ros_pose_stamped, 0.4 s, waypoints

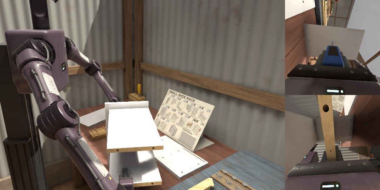R 400 -377 172, 1 100 0, 0 0 -100, 16. L 437 79 172, 3 -100 0, 1 0 100, 42. Base. Camera 371 -1055 711, 13 94 -31, 99 -14 1
right_pose: {position: {x: 0.3998, y: -0.3768, z: 0.1716}, orientation: {x: -0.707, y: 0.003, z: -0.007, w: 0.707}}
right_gripper: {position: 0.0159}
left_pose: {position: {x: 0.4371, y: 0.0789, z: 0.1720}, orientation: {x: 0.707, y: 0.014, z: 0.008, w: 0.707}}
left_gripper: {position: 0.0418}
base: {forward: 0.0000, left: 0.0000, turn_left: 0.000}

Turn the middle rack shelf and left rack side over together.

right_pose: {position: {x: 0.4003, y: -0.3613, z: 0.1697}, orientation: {x: -0.707, y: -0.013, z: 0.003, w: 0.707}}
right_gripper: {position: 0.0000}
left_pose: {position: {x: 0.4349, y: 0.0622, z: 0.1743}, orientation: {x: 0.707, y: 0.008, z: 0.007, w: 0.707}}
left_gripper: {position: 0.0319}
base: {forward: 0.0000, left: -0.0001, turn_left: 0.000}
